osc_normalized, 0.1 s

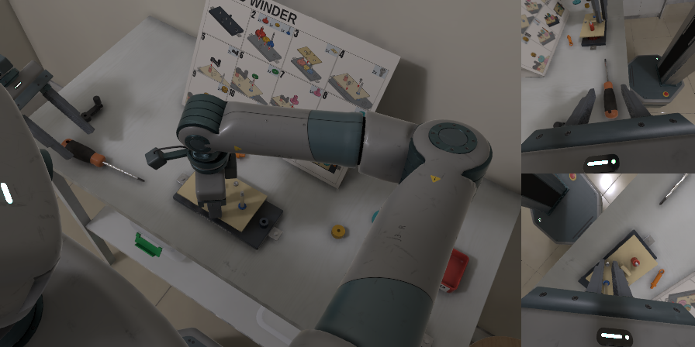R 398 87 50, 0 0 -100, 78 62 0, 18. L 358 414 60, 10 -69 -72, -99 -15 0, 62. Base. Camera 79 -203 850, 46 27 -85, 55 -84 3

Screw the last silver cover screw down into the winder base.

[0.000, 0.001, 0.000, -0.013, 0.001, -0.007, 0.63, 0.000, 0.000, 0.000, 0.000, 0.000, 0.000, 0.03, 0.000, 0.000, 0.000]
